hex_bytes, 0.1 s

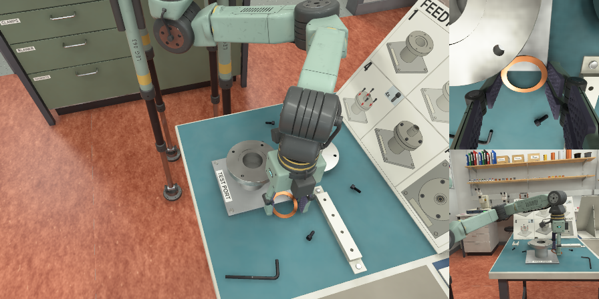R 109 570 321, 0 100 0, 97 0 26, 54. Base. Camera 591, -1 78 63, 100 2 0

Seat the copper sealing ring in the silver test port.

7FF7FF77380080080097E800800800
